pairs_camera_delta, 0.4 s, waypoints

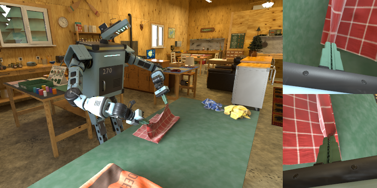R 34 177 1037, 74 41 53, 67 -46 -58, 2. L 198 67 1320, 31 88 -35, -67 46 58, 1. Base. Camera 1374, -2 -96 -29

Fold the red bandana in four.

R: position x=-22 y=+20 z=+19 rotation rx=-1.2 ry=+0.8 rz=-1.6 grip=-1 | L: position x=-26 y=+24 z=+24 rotation rx=-1.0 ry=+0.3 rz=-1.7 grip=-1 | base forward=+0 left=+0 turn_left=+0.0
